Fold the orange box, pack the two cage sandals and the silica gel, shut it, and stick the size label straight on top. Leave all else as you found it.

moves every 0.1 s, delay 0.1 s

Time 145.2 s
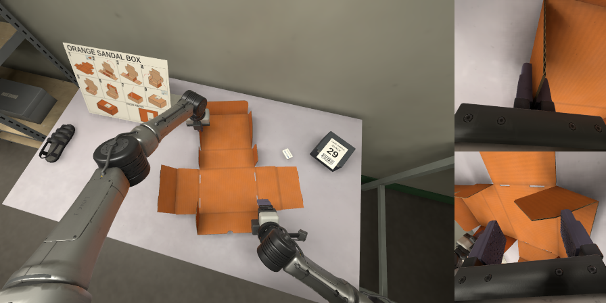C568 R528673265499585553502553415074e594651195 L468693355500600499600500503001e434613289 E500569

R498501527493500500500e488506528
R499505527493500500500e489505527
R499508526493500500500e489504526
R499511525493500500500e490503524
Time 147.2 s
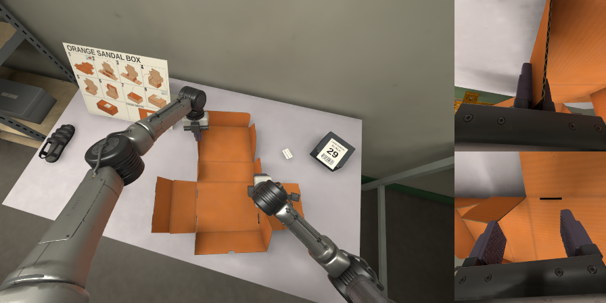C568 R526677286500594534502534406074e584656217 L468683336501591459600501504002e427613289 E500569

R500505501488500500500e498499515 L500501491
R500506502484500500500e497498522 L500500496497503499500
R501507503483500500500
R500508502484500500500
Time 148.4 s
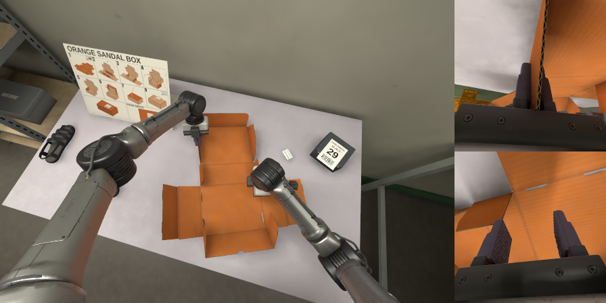C568 R526680288500600503502503400058e579655227 L468684333502591459600500505003e425613288 E500569

L500500496497504500500
hold
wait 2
L500495497503504500500
L500488499511504500500
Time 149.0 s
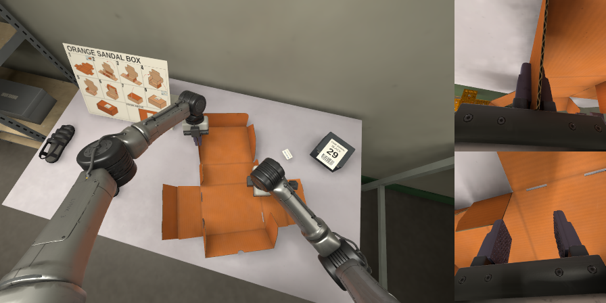C568 R526680288500600503502503400058e579655227 L468683333502591459600500505003e424613288 E500569

L499481501520504501500
L497476501526503501500
L496473499530502502500
L496472496531501501500
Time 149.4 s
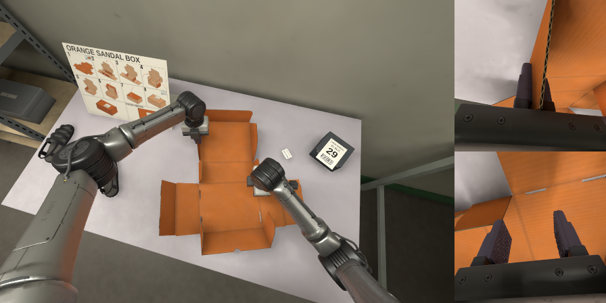C568 R526680287500600503502503400058e579655227 L469675333500599489600500502001e407609285 E500569

L499476495526500500500
L501483496519499499528
L502491498510499499500
hold
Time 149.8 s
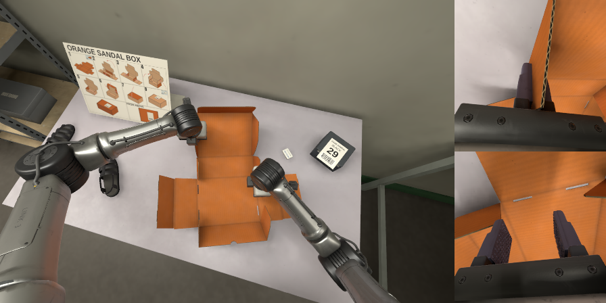C568 R526681287500600502502502400058e579655227 L468667331499598521600501501001e399608282 E500569

hold
hold
hold
hold
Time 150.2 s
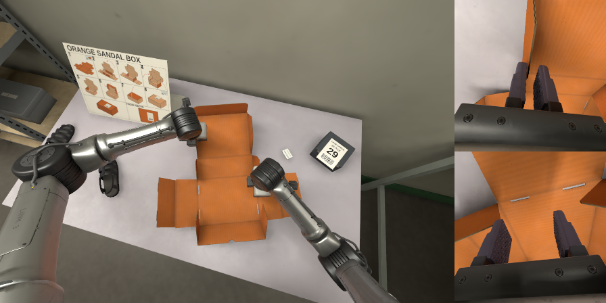C568 R526681287500600502502502400058e579655227 L469666331499597524600500502022e398608281 E500569

hold
L499498499501500500506
L499488496
L499476492501500500500e492488502
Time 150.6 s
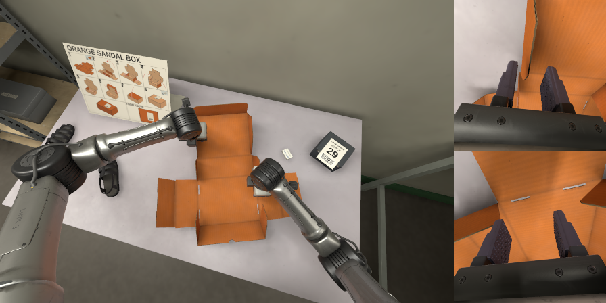C568 R526681287500600502502502400058e579655227 L468665331500597524600500502035e397607281 E500569

L498463487501500500500e488482502
L493457483500500500500e484480500
L480467476494500500500
L465483470488500500500
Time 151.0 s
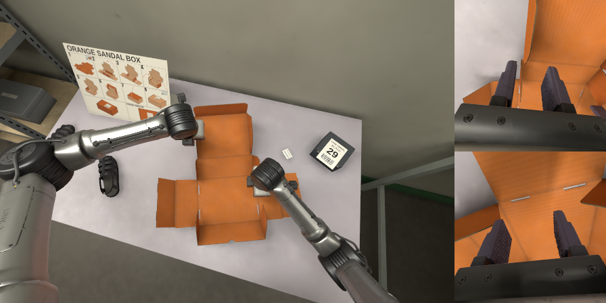C568 R526681287500600502502502400058e579655227 L466650325500597525600500502035e390599280 E500569

L455495466484500499500
L452503465483500498500
L454512465488501494500
L457520465494501489500
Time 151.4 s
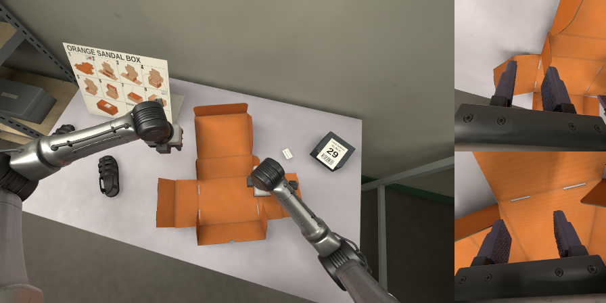C568 R526681287500600502502502400058e579655227 L448648311502600504600498502035e373597267 E500569

L459525464497500487500
L460526464499500486500
L461526465500500485500
L463526467500500485500
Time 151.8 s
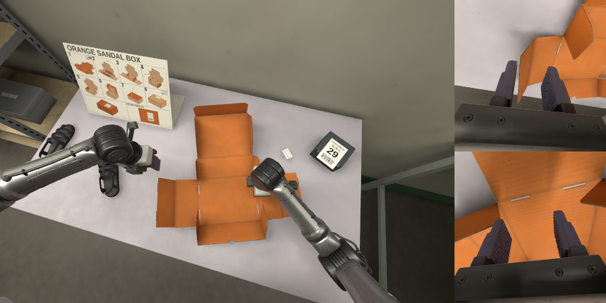C568 R526681287500600502502502400058e579655227 L433657298519598500598481502035e360595249 E500569

L473532473500500485500
L486538480500499485500e493498480
L501547489500499484500
L511551497501500484500
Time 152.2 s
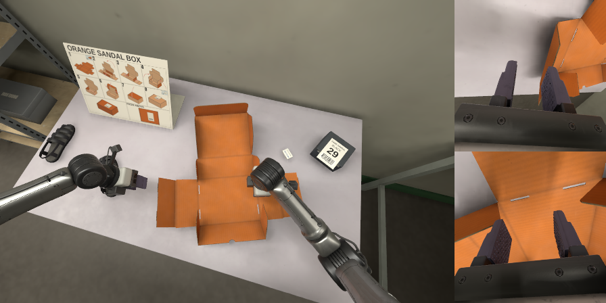C568 R526681287500600502502502400058e579655227 L422671286541591500591459502035e352591233 E500569

L514544500501500487500
L511531500500500491500
L505516500
L501505500500500499500
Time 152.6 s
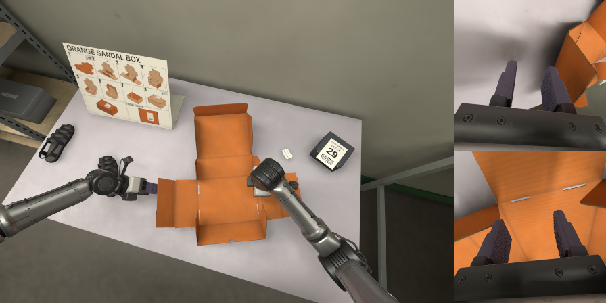C568 R526681287500600502502502400058e579655227 L427690285559581501581441502035e357603235 E500569

L499500500
hold
hold
hold
hold
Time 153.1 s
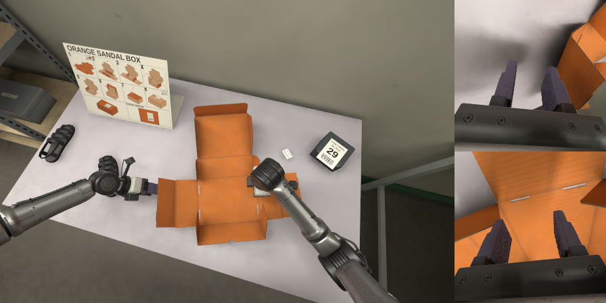C568 R526681287500600502502502400058e579655227 L427690285559581501581441502035e357603235 E500569

L500500499
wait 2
L499500499
hold
R500502498498500500516 L498494496500500501504
R500500498 L495485489500499504500
R499497498 L491472480500497509500
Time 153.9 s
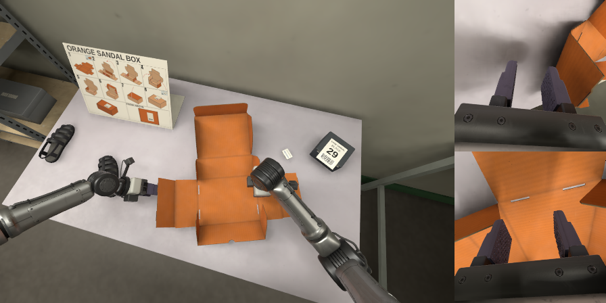C568 R526680287500600501502501400058e579655227 L426688283556583501582444502035e355601234 E500569

R499492498 L489460472499496512500
R500489499 L493457478499497514521
R500488500 L503463497500497514500
R501488500501500500500 L514471520501498514500
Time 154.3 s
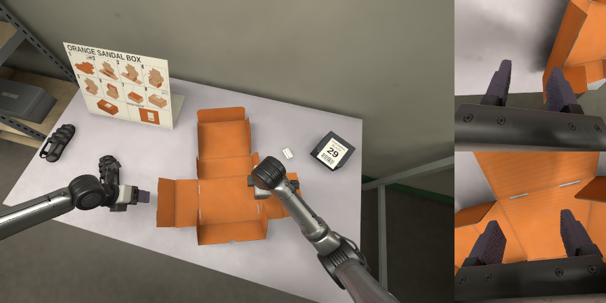C568 R526676286500600500502500400074e578655229 L423671276539592504592461507057e350589228 E500569

R501488498502500500500 L524477539502499515500
R501489491504500500500 L529481549502499515500
R501491483508500500500e512500485 L530482552502499514500e531520557
R501492477511500500500e517500479 L530481551502499514500e535514558
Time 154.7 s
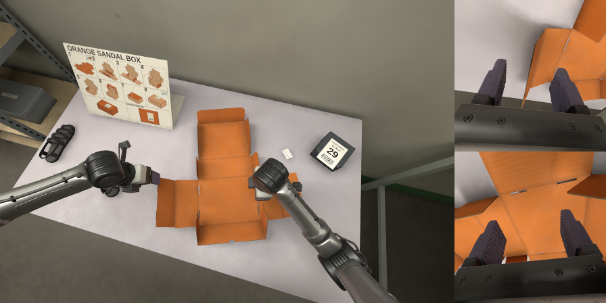C568 R526672283500600507502507400074e580655226 L434662294519598507598481508060e359597247 E500569

R502491475513500500500 L530481550503500515500e539510557
R502491475513500500500 L532486550504500513500e542508552
R501491475513500501500 L535493549505500509500
R501492483513500501500 L539501546506499505500
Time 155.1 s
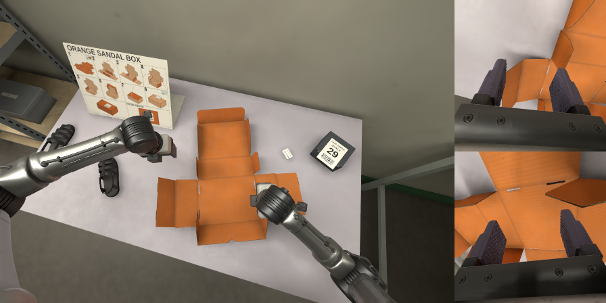C568 R527668272500596526502526404074e588655215 L448656316500599512600499508060e377601269 E500569

R502492497513500500500 L542508545507500502500
R501492495511500500500 L538510540507500501500
R501493475509500500500e512496476 L529508532506500500500
R500497466505500501500e512495473 L518506518
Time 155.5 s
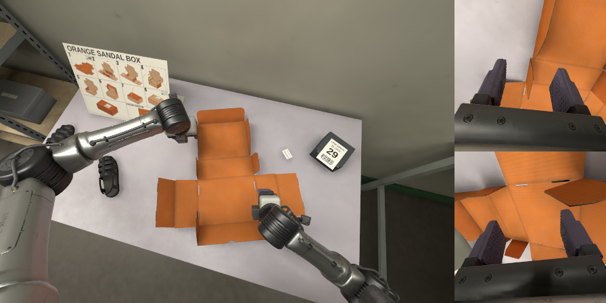C568 R528664266500591542502542409074e592653207 L464658333498598521600500509060e395605281 E500569

R500499479e507497485 L508504506
R500500496501500500500 L501501502501500500500
R499500502
hold
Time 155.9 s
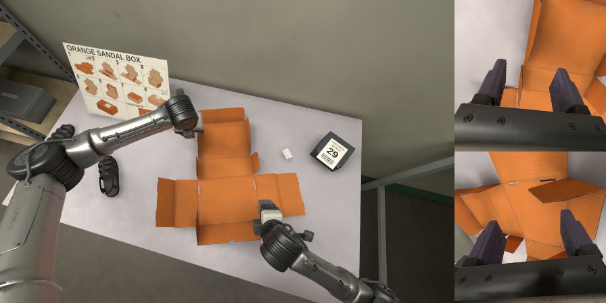C568 R528664261499590544502544410074e594652203 L466659335498597522600500509060e397606282 E500569

hold
hold
L500500501
R501501501 L500501501
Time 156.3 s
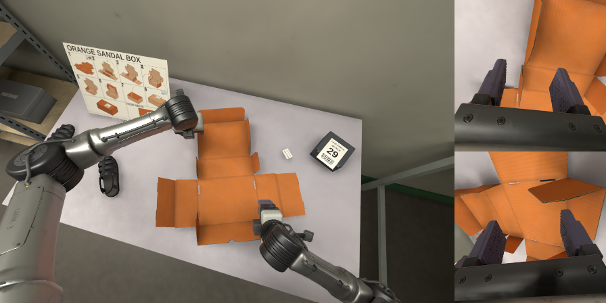C568 R527664261499590544502544410074e594652203 L466659335498597522600500509060e397606282 E500569

hold
hold
hold
L499510506496500500490
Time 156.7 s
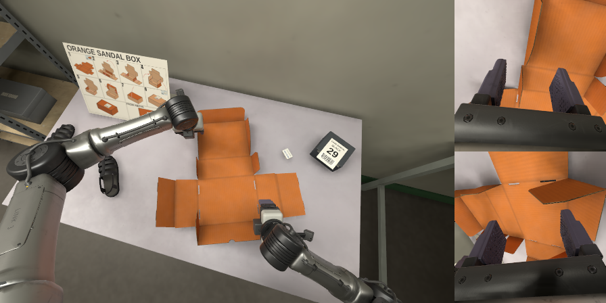C568 R528664261499590544502544410074e594652203 L466659335498597522600500509060e397606282 E500569

L499522512491500499500
L499534519487500498500
L498542522485500498473e533509510
L498545517488500499500
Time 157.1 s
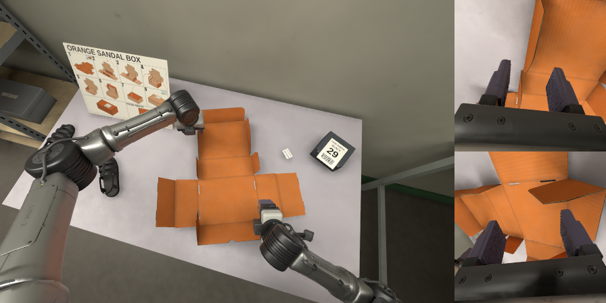C568 R528664261499590544502544410074e594652203 L465673342500600505600500509041e407609285 E500569

L499542510493500500474
L499537502497501500500
L500530500499501500500
L500521500500500500500
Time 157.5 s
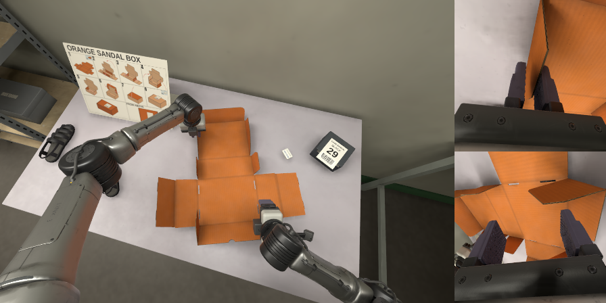C568 R528664261499590544502544410074e594652203 L465689344500600497600500508015e417615285 E500569

L500513500
L500506500
hold
hold
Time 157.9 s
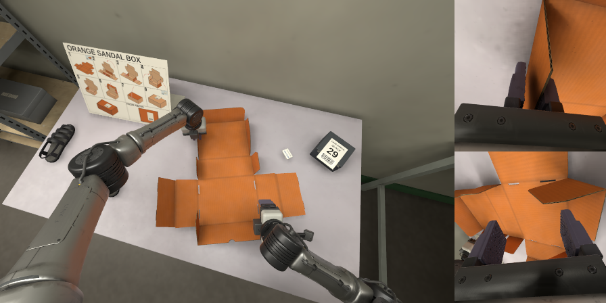C568 R528664261499590544502544410074e594652203 L465692344500600497600500508015e419617284 E500569

L499500500500500500485
L499500500
hold
hold
hold
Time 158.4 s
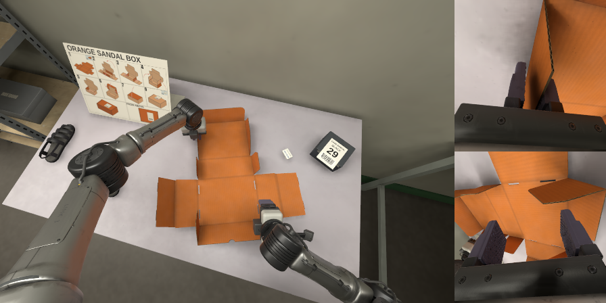C568 R528664261499590544502544410074e594652203 L465692344500600497600500508010e419617284 E500569

hold
hold
hold
L501500503
L502500507500501500500
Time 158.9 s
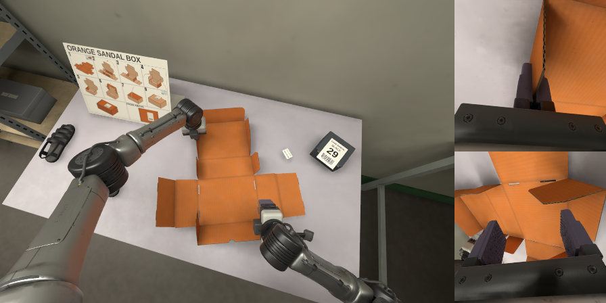C568 R528664261499590544502544410074e594652203 L465692345500600497600500508001e419617284 E500569

L504500513500502500500
L506500517500503500500
L506500520500503500500
L505500520500503500500
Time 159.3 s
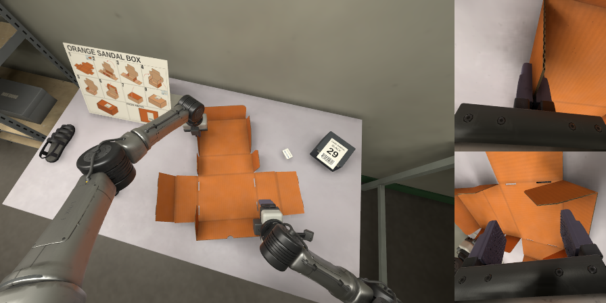C568 R528664261499590544502544410074e594652203 L466692350500600497600500505001e429615287 E500569

L504500515
L503500509501501500500
L501500504501501500500
hold
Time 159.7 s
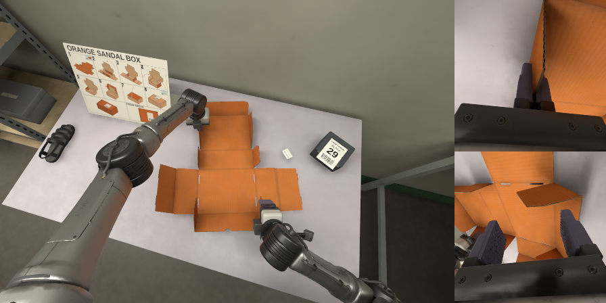C568 R528664261499590544502544410074e594652203 L468692356500600497600500502001e436614289 E500569

hold
hold
R500503520
R501508535
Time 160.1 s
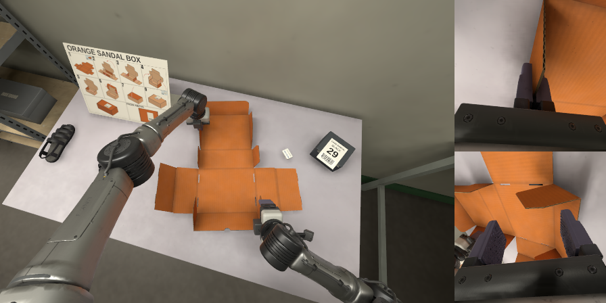C568 R528664262499590544502544410074e594652205 L468692356500600498600500501001e437614289 E500569

R501512520501500500500e502500509
R502515492e509496490
R502515480e509495483
R501512487501500500500e506497487
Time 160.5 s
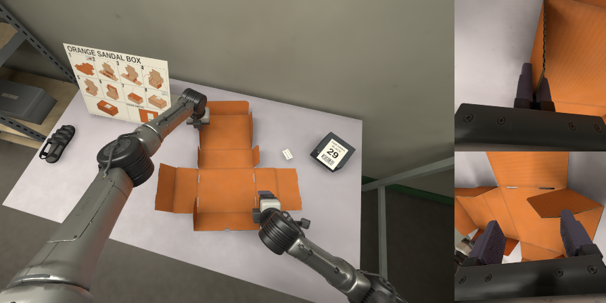C568 R528669268499589545502545411074e595652206 L468692356500600498600500502001e436614289 E500569

R500508502e502499497
R500506512e499501506
R500502518e497502513
R500499522e495503517
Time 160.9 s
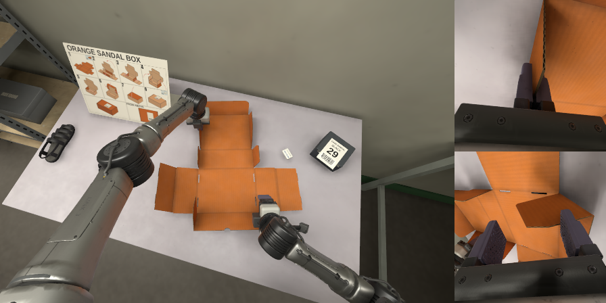C568 R529673268500589546502546411074e596652206 L468692356500600498600500502001e436614289 E500569

R499499524498500500500e493503519
R499501525496500500500e492502521
R500504524494500500500e492502522
R500507523494500500500e492502520
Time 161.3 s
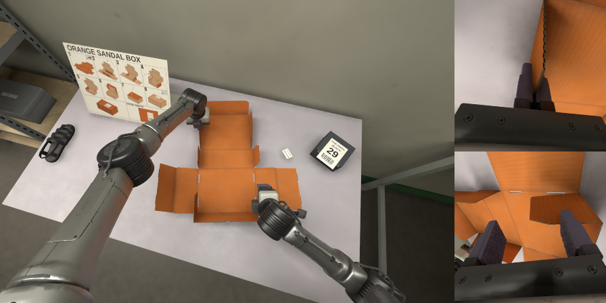C568 R528673278500591542502542409074e592653214 L468692356500600498600500502001e436614289 E500569

R500509520494500500500e493502517
R500509515495500500500e494501513
R500509509e497500506
R500509502
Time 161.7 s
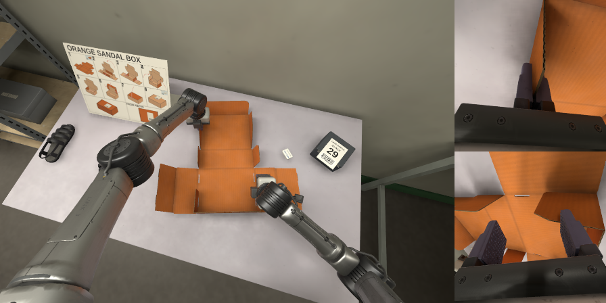C568 R528676286499594534502534406074e590653220 L468692356500600498600500502001e436614289 E500569

R500511500
R500512500
R500512501
hold
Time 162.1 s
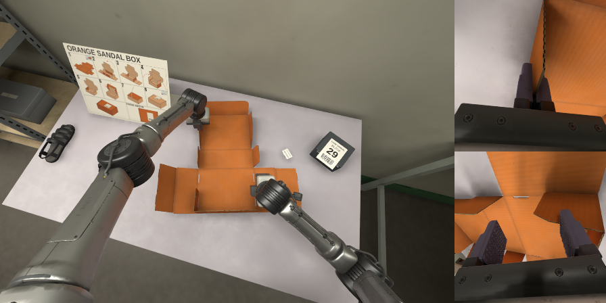C568 R528677286499595532502532405073e589653220 L468692356500600498600500502001e437614289 E500569

hold
R501512501
R501513501
L500495499501500500500
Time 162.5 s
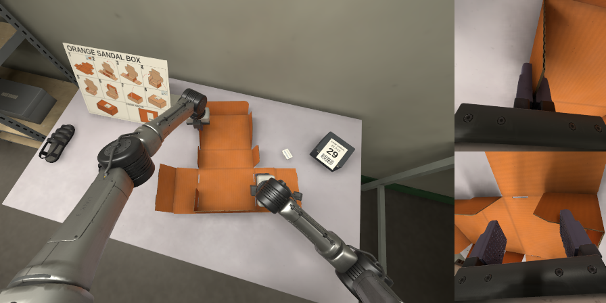C568 R528677286499595531502531405073e589653220 L468692356500600498600500502001e437614289 E500569

L499489498
L499486497498500500500
L499486495493500500500
L500487491489500499500
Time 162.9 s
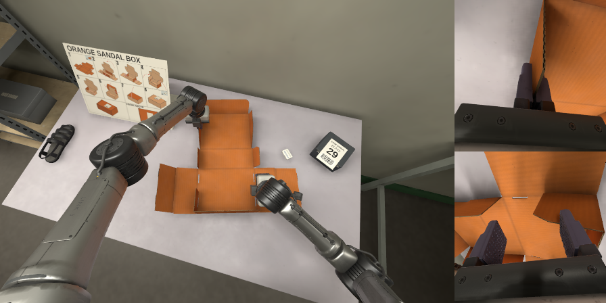C568 R529678286499595531502531405073e589653220 L468687356500600495600501502001e433612289 E500569

L500489487485500499500
R499513501 L500492481482500499500
L502493477482501499500
L503496472483501499500
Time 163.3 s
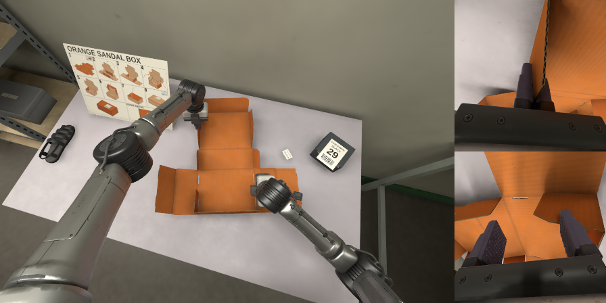C568 R528678286499595531502531405074e589653220 L467683352500598479600500503001e436610291 E500569

L504500467484501499500
L504503465486502499500e490506496
L505505465488502499500e487507495
L506505469490503498500
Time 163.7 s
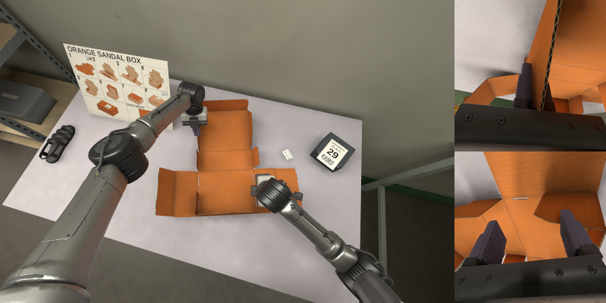C568 R529678286499595530503530405074e589653220 L467681341500593463600502504002e431611290 E500569

R500513502504501500500 L506505473492503498500
R500515502498501500500 L505507475
R500516502493501500500 L506510478
R500516502490502500500 L505511480
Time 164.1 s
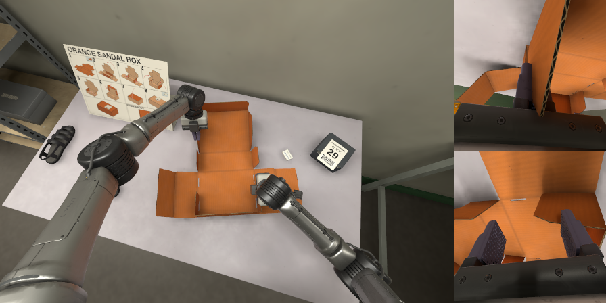C568 R529679286499598520503520402076e588654222 L467680338500593462600502505002e426613288 E500569

R500514502489502500500e492501513
R500511502490502500500
R499508502492501500481
R498507500497501500500
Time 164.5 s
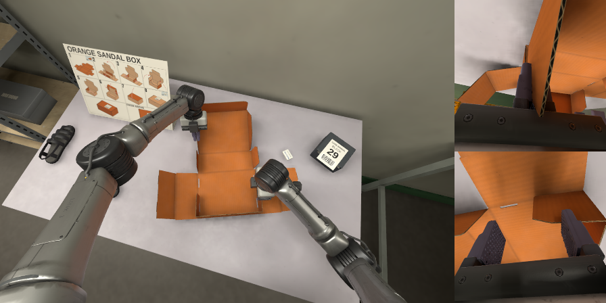C568 R529681287500600499503499400074e583654229 L468681335501591458600500503002e427613288 E500569

hold
hold
hold
hold
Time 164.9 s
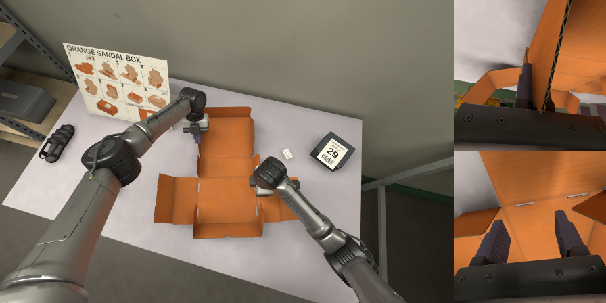C568 R528681287500600500502500400057e583654229 L468681334501590456600500502001e428613288 E500569

hold
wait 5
R501501498
hold
R501501498
